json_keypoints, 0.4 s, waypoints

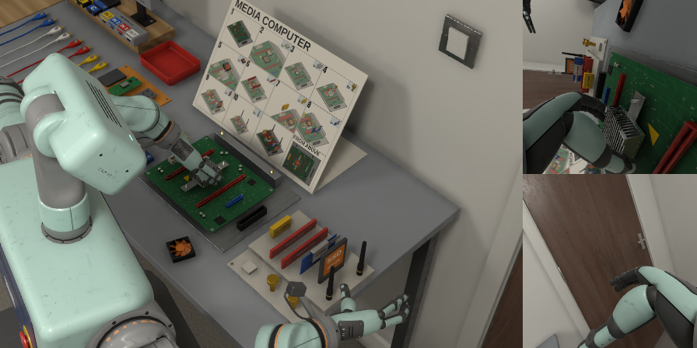R 440 -176 257, 72 60 -34, 67 -74 11, 81, tips 13 -10 103, 18 89 104, 3 90 105. L 401 398 44, 52 13 -84, -23 97 1, 66, tips 12 1 104, 18 -78 105, 3 -78 105. Base. Camera -85 -733 1306, 34 61 -72, 88 -48 1
{"right": {"points": [353.1, -248.3, 298.1, 406.0, -139.2, 251.0, 473.2, -213.2, 262.5], "thumb": [12.6, -10.3, 103.3], "index": [17.8, 89.0, 104.3], "middle": [3.4, 89.6, 105.3]}, "left": {"points": [338.2, 382.4, 145.1, 390.6, 440.3, 44.3, 410.8, 356.3, 43.5], "thumb": [12.2, 0.7, 104.5], "index": [17.9, -78.4, 105.3], "middle": [3.5, -78.0, 104.8]}, "base": [0.0, 0.0, 0.000]}

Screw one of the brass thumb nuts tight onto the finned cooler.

{"right": {"points": [353.1, -248.4, 298.2, 406.0, -139.2, 251.2, 473.2, -213.2, 262.6]}, "left": {"points": [340.6, 363.9, 176.7, 389.5, 418.1, 73.7, 411.1, 342.8, 74.2], "thumb": [13.2, -6.3, 105.5], "index": [17.9, -73.4, 106.3], "middle": [3.5, -75.0, 105.9]}, "base": [0.0, -0.1, 0.000]}
